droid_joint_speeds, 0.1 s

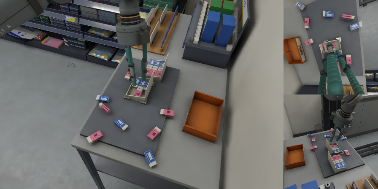R joints -4 27 68 52 -43 84 113, 595 -241 954, -28 -22 -93, -48 87 -6, 37. Torso joints 868. Camera 122 -396 1483, 60 17 -78, 31 -95 4

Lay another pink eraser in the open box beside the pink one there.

[-0.34, 1.08, -0.83, 1.36, 0.68, -1.35, -0.87, 0.71, -0.001]
